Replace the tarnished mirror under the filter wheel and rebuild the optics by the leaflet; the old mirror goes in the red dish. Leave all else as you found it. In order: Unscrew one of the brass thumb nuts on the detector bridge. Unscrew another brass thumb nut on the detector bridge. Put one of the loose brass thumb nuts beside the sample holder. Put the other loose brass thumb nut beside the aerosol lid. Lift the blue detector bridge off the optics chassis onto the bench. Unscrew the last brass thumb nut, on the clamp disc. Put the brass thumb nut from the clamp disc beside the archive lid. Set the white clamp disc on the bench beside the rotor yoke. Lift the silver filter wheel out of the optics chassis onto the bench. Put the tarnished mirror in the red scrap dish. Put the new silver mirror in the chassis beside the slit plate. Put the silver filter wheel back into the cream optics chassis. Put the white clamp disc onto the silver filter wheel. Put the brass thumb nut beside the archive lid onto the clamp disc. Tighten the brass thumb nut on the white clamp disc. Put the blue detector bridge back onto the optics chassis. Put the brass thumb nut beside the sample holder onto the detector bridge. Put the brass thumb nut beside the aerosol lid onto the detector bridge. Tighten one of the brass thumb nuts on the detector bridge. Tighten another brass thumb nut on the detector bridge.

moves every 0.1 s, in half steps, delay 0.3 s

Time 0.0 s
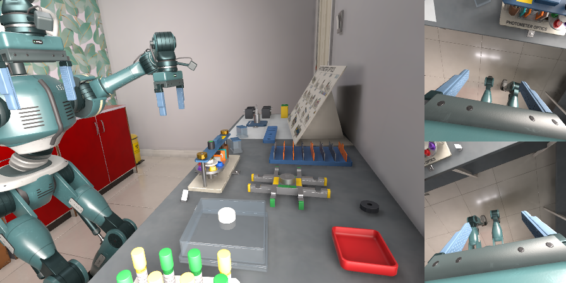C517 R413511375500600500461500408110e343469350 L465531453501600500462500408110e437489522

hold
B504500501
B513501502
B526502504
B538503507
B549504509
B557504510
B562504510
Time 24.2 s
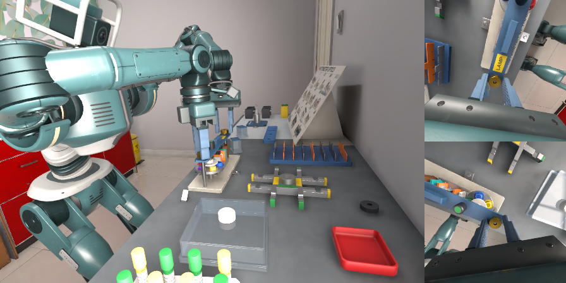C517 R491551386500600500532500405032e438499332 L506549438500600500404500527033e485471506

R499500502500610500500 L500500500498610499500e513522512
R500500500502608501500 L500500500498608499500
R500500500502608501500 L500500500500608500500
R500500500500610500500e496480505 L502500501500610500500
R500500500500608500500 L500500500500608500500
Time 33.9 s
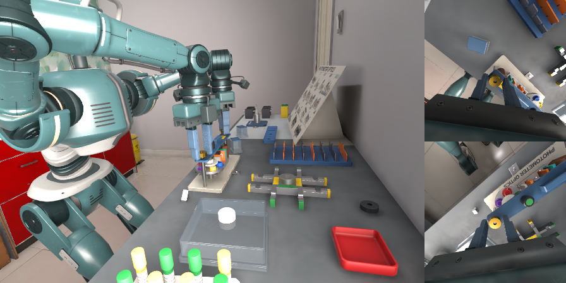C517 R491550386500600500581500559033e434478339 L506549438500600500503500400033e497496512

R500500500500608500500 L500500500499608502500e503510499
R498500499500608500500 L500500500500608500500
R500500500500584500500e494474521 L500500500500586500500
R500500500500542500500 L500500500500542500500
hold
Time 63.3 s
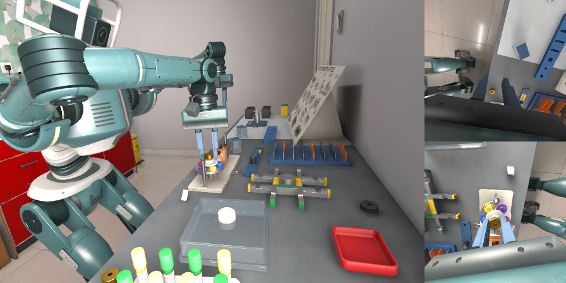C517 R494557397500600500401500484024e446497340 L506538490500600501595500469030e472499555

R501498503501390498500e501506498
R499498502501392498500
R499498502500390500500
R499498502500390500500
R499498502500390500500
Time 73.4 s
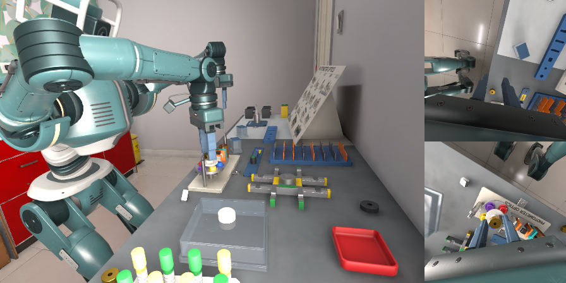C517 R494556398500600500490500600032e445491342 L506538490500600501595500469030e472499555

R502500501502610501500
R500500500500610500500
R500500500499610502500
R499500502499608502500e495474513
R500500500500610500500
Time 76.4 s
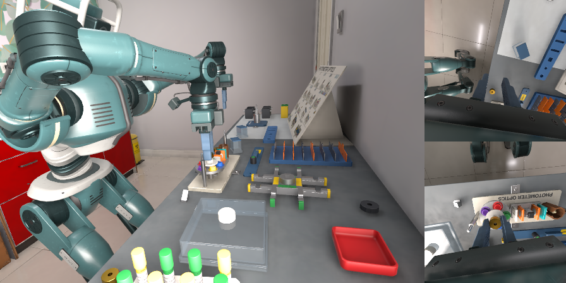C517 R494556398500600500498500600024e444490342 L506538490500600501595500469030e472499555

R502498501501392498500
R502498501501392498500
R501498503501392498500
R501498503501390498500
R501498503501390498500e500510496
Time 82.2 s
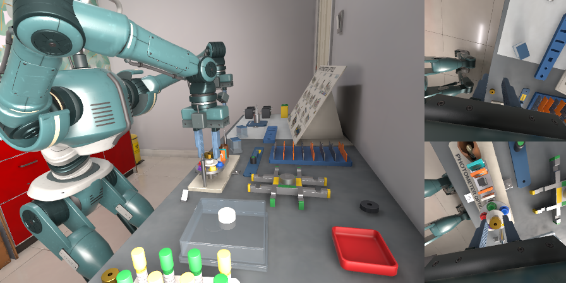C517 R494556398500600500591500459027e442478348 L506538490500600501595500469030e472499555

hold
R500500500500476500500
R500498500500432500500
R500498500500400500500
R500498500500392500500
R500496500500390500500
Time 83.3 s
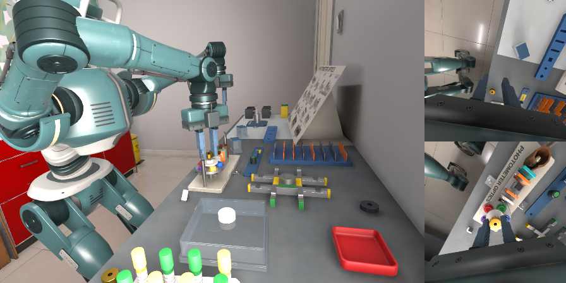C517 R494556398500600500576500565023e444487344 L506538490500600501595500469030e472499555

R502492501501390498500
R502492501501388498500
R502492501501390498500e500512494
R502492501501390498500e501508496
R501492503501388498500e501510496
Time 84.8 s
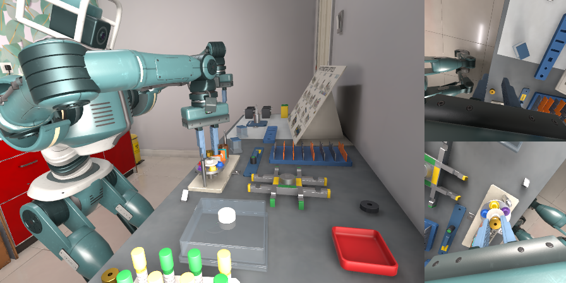C517 R494555398500600500419500442023e446499340 L506538490500600501595500469030e472499555

hold
R500484500
R499468497e495478502
R493456486
R487458473500504500500
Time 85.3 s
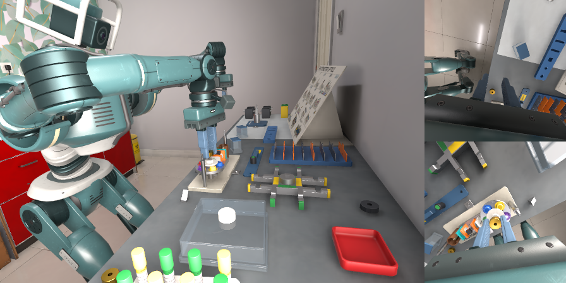C517 R494555398500600500440500420023e446500340 L506538490500600501595500469030e472499555

R480474459500514500500
R476490447500526500500
R469502427500532500500
R461506411502536501500
R454508400502538501500
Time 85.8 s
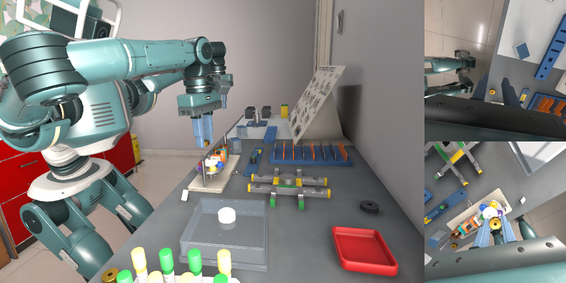C517 R490546389501600500432500427023e439496334 L506538490500600500595500469030e472499555

R453508397499540502500e415510444
R453508397499540502500e414512452
R453506397499540502500e411516458
R455508398500538500500e413522465
R456508400500538500500e418522473
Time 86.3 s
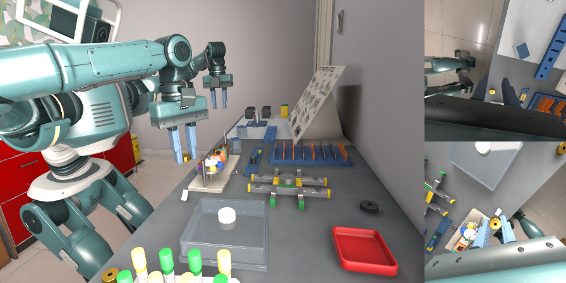C517 R480547366500600500412501452023e418500319 L506538490500600500595500469030e472499555

R462512413499538502500e430520480
R469516432499536502500
R477526445498526499500
R481540456498514499500
R487564467
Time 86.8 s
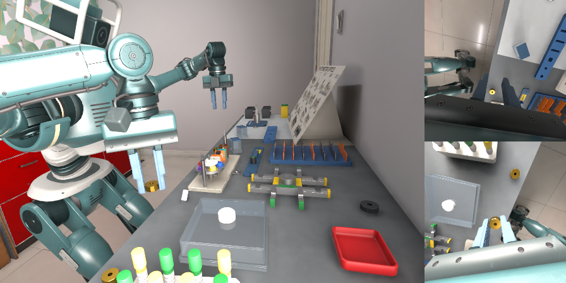C517 R467551340500600501401500489023e398505312 L506538490500600500595500469030e472499555

R492582477
R496576490500500500500
R499556497
R500536500
R500522500
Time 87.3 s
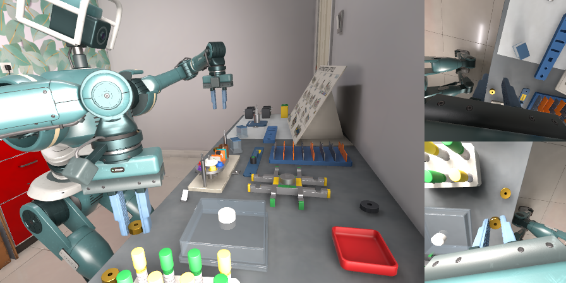C517 R464567332500600500400500495023e391511311 L506538490500600501595500469030e472499555

R500510500
hold
hold
hold
R500500500
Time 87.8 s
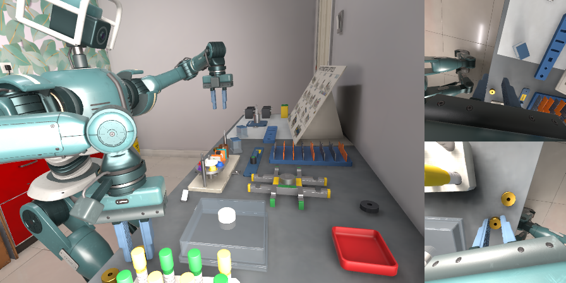C517 R464573332500600500400500495023e391513311 L506538490500600501595500469030e472499555

R500500500500500500513
hold
hold
hold
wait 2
R500486500
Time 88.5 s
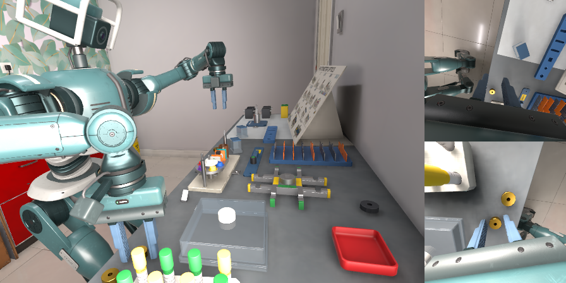C517 R464573332500600500400500495036e391513311 L506538490500600501595500469030e472499555

R500468500
R501442503
R503424508500500500496e506476502
R512418529500502500500e524466505
R522426552500506500500e542464508
R533448574499512502500e562468512
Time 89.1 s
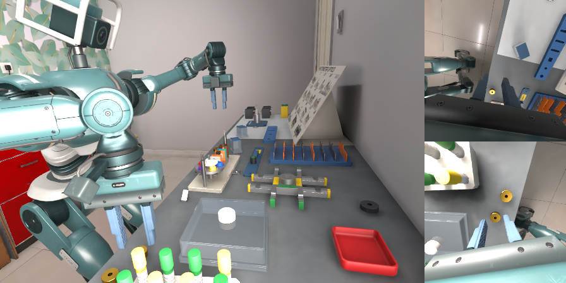C517 R464562332500600500400500495032e392510311 L506538490500600501595500469030e472499555

R539470589499516502500
R543486597502518501500
R543492597503516499500
R543494595500516500500
R543494597500516500500
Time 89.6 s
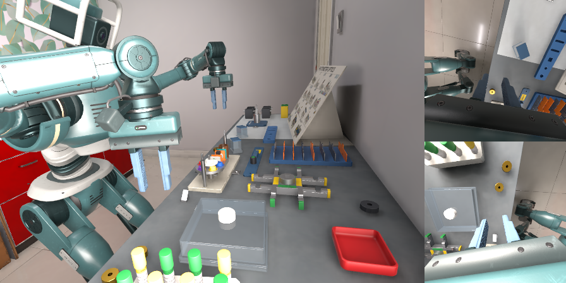C517 R473549352500600500400500506032e408502315 L506538490500600501595500469030e472499555

R543492597500516500500e581474550
R543492595500516500500e575474554
R543492595501514498500e573478560
R542494594503514499500e568484562
R536500581502514501500e558490558
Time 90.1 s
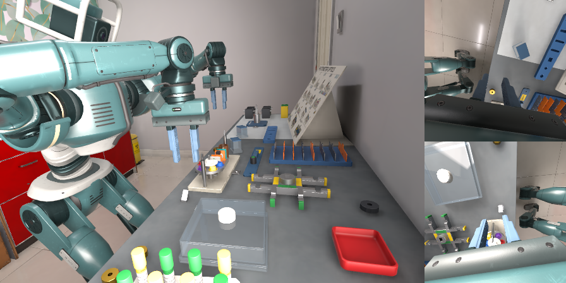C517 R485547378500600499402500521032e430496327 L505538490500600501595500469030e472499555

R529510566500512500500e547496549
R518522540
R510528519
R502520505
hold
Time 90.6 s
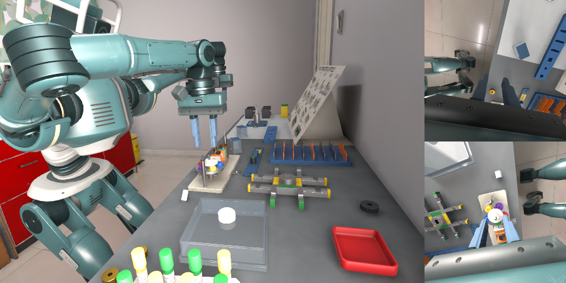C517 R494550397500600500405500531032e445493340 L506538490500600500595500469030e472499555

hold
hold
hold
R501508498
R501518498
R501526498
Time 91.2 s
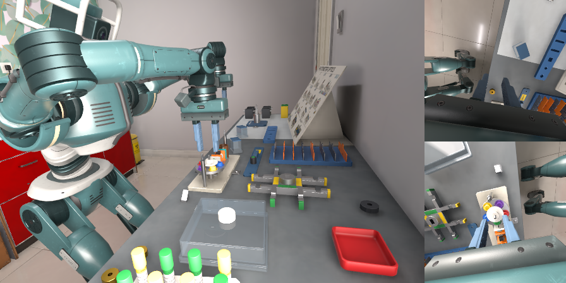C517 R494551398500600500405500531032e445495341 L506538490500600500595500469030e472499555

R500530500
R500526500
R500518500
R500510500
R500504500
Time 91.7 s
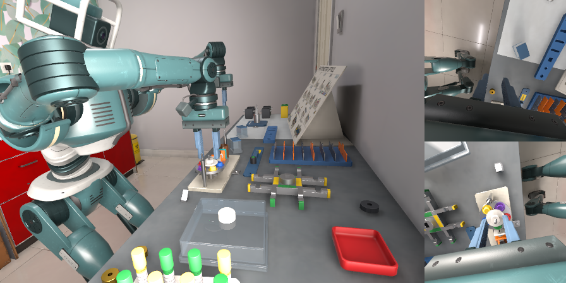C517 R494558397500600500405500531032e446498340 L506538490500600500595500469030e472499555

hold
R500498500502500501496
hold
R500500500500500500496
R500500500500500500496
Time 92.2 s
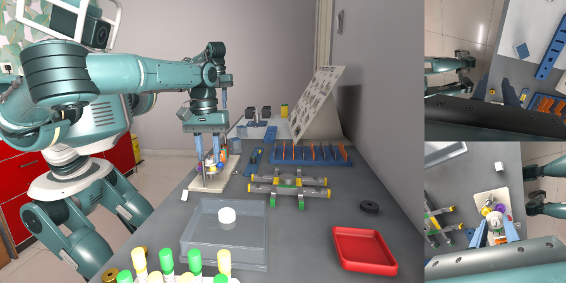C517 R494559397500600500405500531030e446498340 L506538490500600500595500469030e472499555

R500500500500500500496
R500500500500500500496
R502500501500500500496
R500500500500500500496
hold
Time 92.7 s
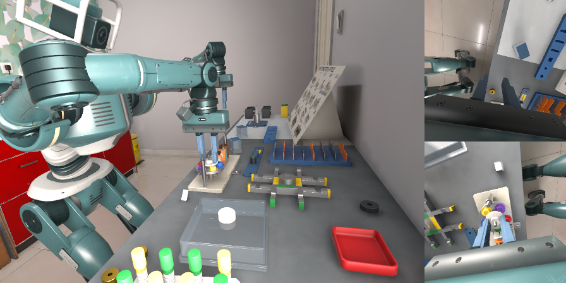C517 R494559397500600500405500531020e446498340 L506538490500600501595500469030e472499555

R500500500500500500496
hold
R500500500500500500505
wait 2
R500494500
R500486500
R500476500
R500472500
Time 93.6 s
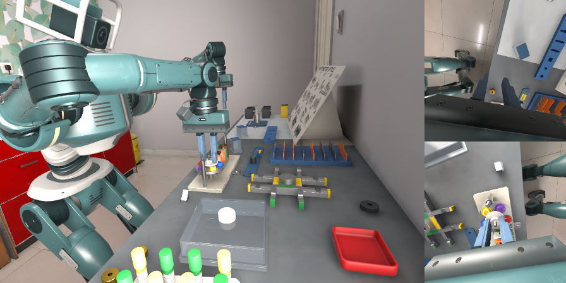C517 R494558397500600500405500531019e446498340 L506538490500600501595500469030e472499555

R500472500
R500478500
R500486500
hold
hold
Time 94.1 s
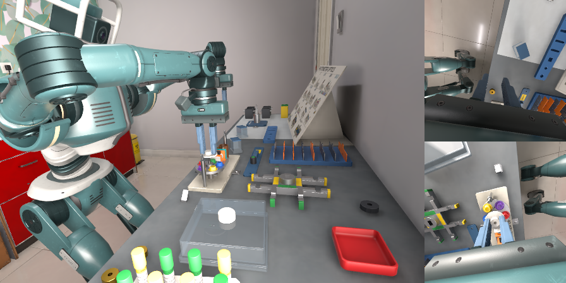C517 R494552397500600500405500531019e445496340 L506538490500600501595500469030e472499555

hold
R501486496
R505474487
R512474460
R520484430
R528496410
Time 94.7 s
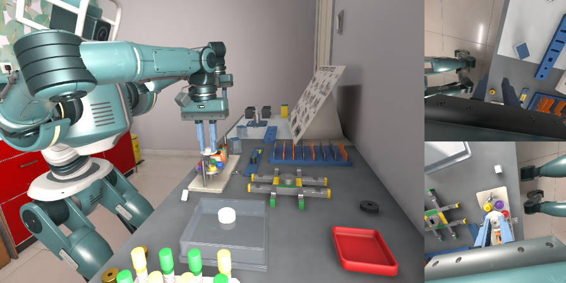C517 R494549397500600500405500531019e444494340 L506538490500600501595500469030e472499555

R531510402e473510470
R527538412498500499500
R522564429
R513584458
R505588483
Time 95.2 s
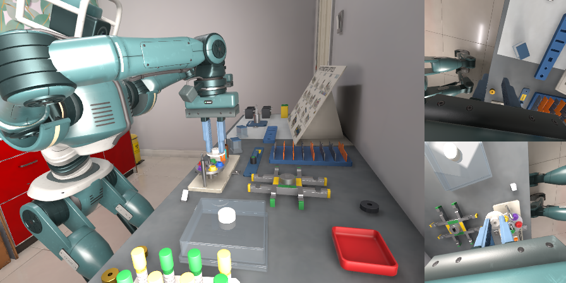C517 R501550374500600500405500531019e438497333 L506538490500600500595500469030e472499555

R501572496501500498500
R500552500
R500534500
R500522500
R500510500
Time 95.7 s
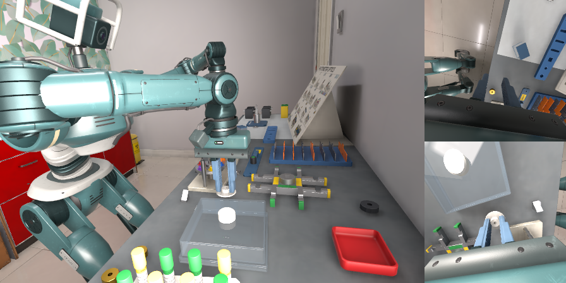C517 R502569368500600500405500531019e438506330 L506538490500600500595500469030e472499555

hold
hold
R500500500500500500513
hold
hold
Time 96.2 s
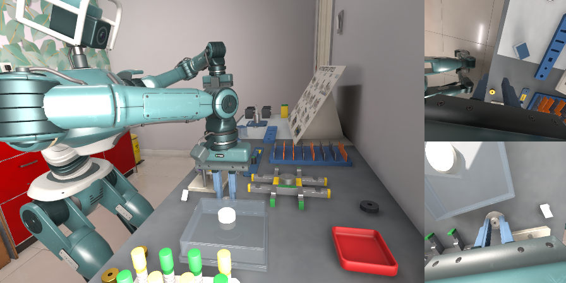C517 R502572368500600500405500531019e438508330 L506538490500600500595500469030e472499555

hold
hold
hold
R500484500
R500464500
R499436502
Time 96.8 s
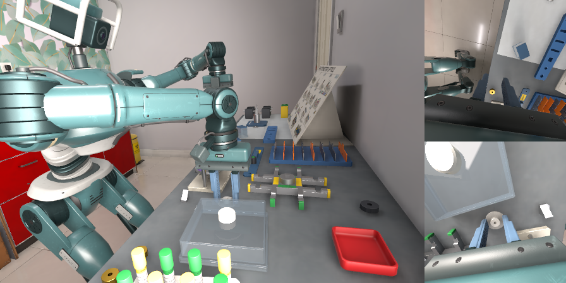C517 R502572368500600500405500531032e438508330 L506538490500600501595500469030e472499555

R499416504500500500540e499456508
R495402517500500500540
R489404537499500502540
R479428567499500502540
R472456590500500500540
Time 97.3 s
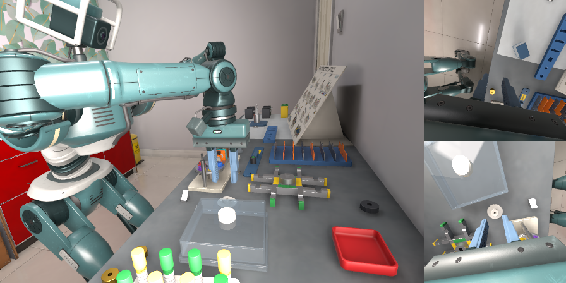C517 R502554370501600500405501531032e437499331 L506538490500600501595500469030e472499555

R469480604500500500540
R470500600500500500540
R478538571500500500540
R489570539502500501540
R497568512
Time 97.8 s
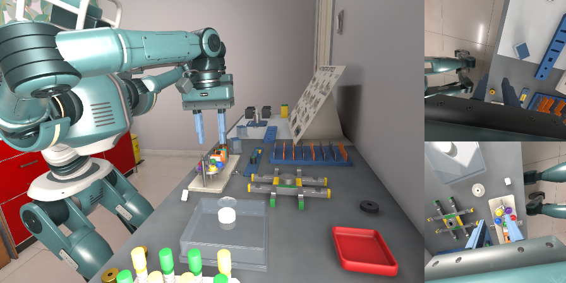C517 R496543393501600500405501531050e443492339 L506538490500600501595500469030e472499555

R499548504e504514500
R500522500e502504501
R500508500
hold
hold
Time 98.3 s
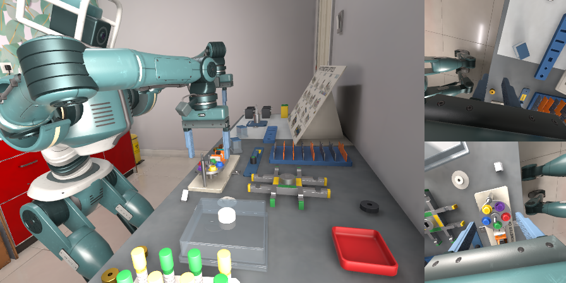C517 R494557398500600500405500531090e446497340 L506538490500600501595500469030e472499555

R501514498
R501528498
R501532498
R500526500
R498514499
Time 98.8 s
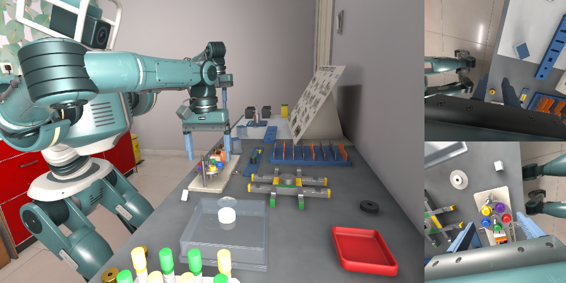C517 R494561397500600501405500531090e446499340 L506538490500600501595500469030e472499555

R500504500
hold
R500500500498500499495
hold
R500500500500500500495
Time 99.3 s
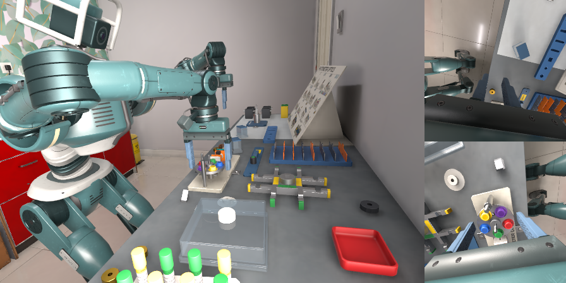C517 R494564397500600500405500531090e446501340 L506538490500600500595500469030e472499555

hold
R500500500500500500495
hold
R500500500500500500495
hold
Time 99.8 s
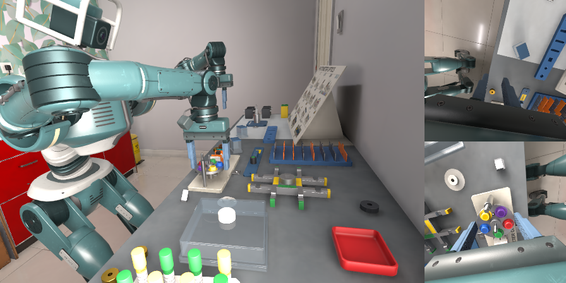C517 R494564397501600500405501531077e446500340 L506538490500600501595500469030e472499555

R500500500500500500495
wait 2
R500490500
R500480500
R500464500
R500456500
R500456500
R500464500
R500480500
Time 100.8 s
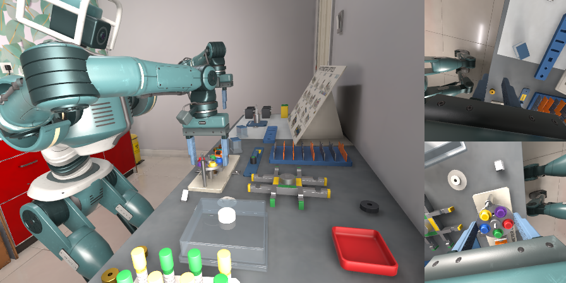C517 R494557397501600500405501531077e445498340 L506538490500600501595500469030e472499555

hold
hold
R500484500
R499468497499498502500
R494458489499490502500
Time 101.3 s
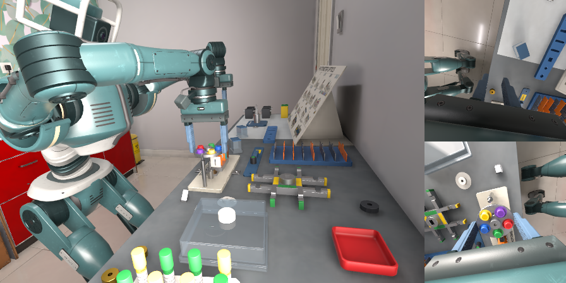C517 R494552397501600500405500531077e445496340 L506538490500600501595500469030e472499555

R487460473500476500500
R476478447500450500500e462496461
R465498427500428500500
R458510412500414500500
R457514405500408500500
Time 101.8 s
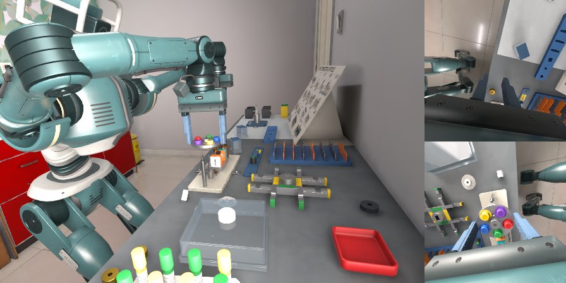C517 R491544391500600500401500512077e440493336 L506538490500600500595500469030e472499555

R454514400499404502500
R457514405499404502500e421524449
R460518413498400499500
R464524425498404499500
R471538439500430500500
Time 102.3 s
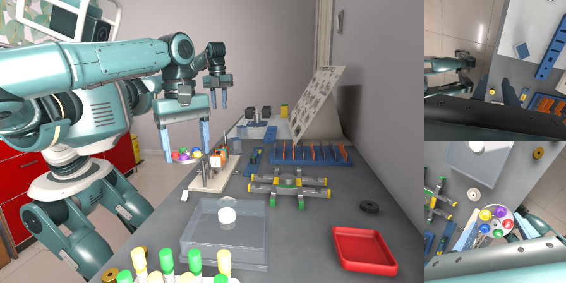C517 R479547367500600500424500434077e421501320 L506538490500600500595500469030e472499555

R478554452500460500500
R488574471
R494584487
R500572496
R500550500
